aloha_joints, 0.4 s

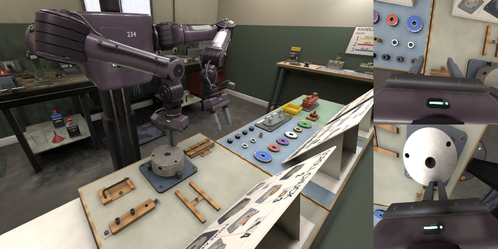R joints 97 3 -110 100 -70 3 74, 375 49 961, 0 0 -100, -93 -37 0, 11. L joints 106 68 -120 130 -60 -30 -31, 451 256 1003, 47 3 -88, 7 -100 0, 60. Torso joints 814. Base. Camera 859 -283 1375, -67 55 -49, 63 77 1
[1.847, 1.181, -2.098, 2.266, -1.056, -0.528, -0.533, 0.54, 1.688, 0.052, -1.916, 1.739, -1.219, 0.054, 1.293, 0.10, 0.814, 0.000, 0.000, 0.000]

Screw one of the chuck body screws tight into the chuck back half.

[1.847, 1.181, -2.098, 2.267, -1.056, -0.528, -0.532, 0.54, 1.693, 0.053, -1.919, 1.742, -1.215, 0.062, 2.153, 0.00, 0.814, 0.000, 0.000, 0.000]
